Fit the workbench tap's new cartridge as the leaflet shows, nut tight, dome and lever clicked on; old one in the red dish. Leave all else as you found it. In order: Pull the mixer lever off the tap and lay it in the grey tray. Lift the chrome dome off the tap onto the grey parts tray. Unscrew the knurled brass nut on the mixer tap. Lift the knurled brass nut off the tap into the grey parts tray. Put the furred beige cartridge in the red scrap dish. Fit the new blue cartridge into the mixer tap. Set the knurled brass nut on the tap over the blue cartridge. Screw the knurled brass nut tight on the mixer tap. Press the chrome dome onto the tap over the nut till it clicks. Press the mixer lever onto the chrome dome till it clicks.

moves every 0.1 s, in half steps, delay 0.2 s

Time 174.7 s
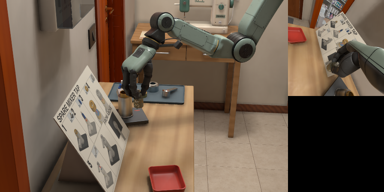C524 R496654596500600500424500435015t519539648i531572649m508574649r486552567e591627647

R537520403498494502500
R537518403498494500500
R537518401498494500500
R537520401500494500500
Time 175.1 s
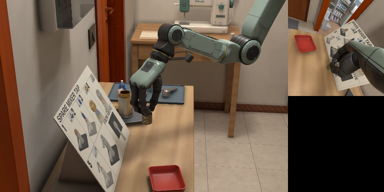C524 R504659573500600500428500431015t519539648i531572649m508574649r486552567e594626639

R535520402500494502500
R535520402498494502500
R537518403498494500500
R536522407498494500500
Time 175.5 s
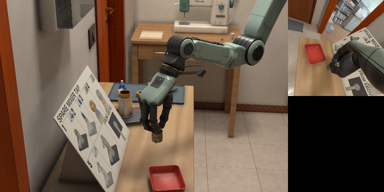C524 R512664551500600501431501427015t519539648i531572649m508574649r486552567e595623629

R530526416498494502500
R517534448
R505538483
R500526500
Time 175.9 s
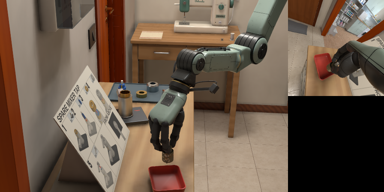C524 R520669530500600501435501424015t519539648i531572649m508574649r486552567e594618619

R499508504
Rt501510498m499494498
Rt501507498i499497499m499495498
R500502500
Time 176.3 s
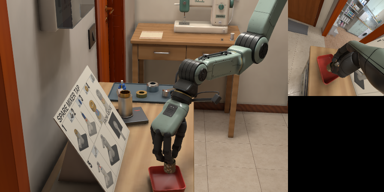C524 R521675528500600500435500424015t519539648i531572649m508574649r486552567e595618618

R498518500t501508498m500495498
R496532497
R496534497
R498528498t501510498i499495499m500494498
